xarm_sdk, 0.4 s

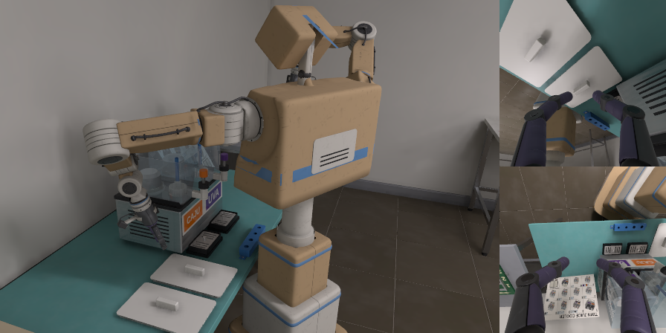R 353 -312 476, 9 5 -99, -43 90 0, 42, tips 0 -29 146, 0 29 147. L 228 380 165, -6 -32 -95, 99 -16 0, 31, tips 0 24 146, 0 -24 147. Base. Camera -782 888 868, 70 -61 -37, -64 -76 3
right.set_servo_cartesian([353.2, -311.8, 476.1, 179.8, 6.2, -154.4])
right.set_gripper_position(283)
right.move_thumb(0.0, -29.2, 145.7)
right.move_index(0.0, 29.4, 146.8)
left.set_servo_cartesian([228.2, 379.6, 165.5, -179.8, 19.0, 81.0])
left.set_gripper_position(206)
left.move_thumb(0.0, 23.6, 146.0)
left.move_index(0.0, -23.6, 146.5)
base.move(0.0, 0.0, 0.0)

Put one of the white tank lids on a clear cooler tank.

right.set_servo_cartesian([349.0, -329.2, 474.5, 180.0, 5.1, -154.8])
right.set_gripper_position(279)
right.move_thumb(0.0, -29.1, 145.3)
right.move_index(0.0, 29.4, 146.9)
left.set_servo_cartesian([149.1, 414.7, 115.6, -180.2, 22.5, 46.8])
left.move_index(0.0, -23.9, 146.6)
